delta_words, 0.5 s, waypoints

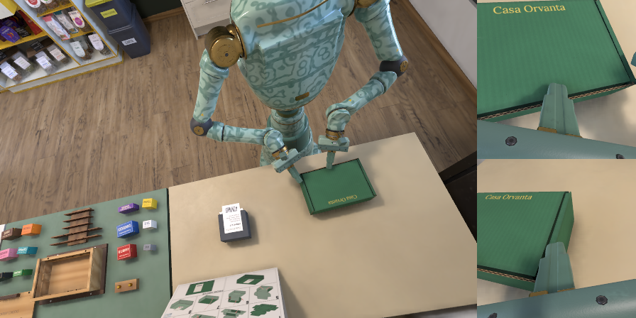R 71 968 315, 48 49 -73, -83 -1 -55, 0. L 200 966 369, -14 71 -69, -98 0 20, 0. Base. Camera 1061, -17 90 40, 98 19 0

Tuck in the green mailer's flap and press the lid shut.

R left 79 up 31 near 8 tipnear 10 ccw 7 tipleft 14 open 42 L right 3 up 16 near 2 tipaway 2 cw 1 tipright 1 B500500500
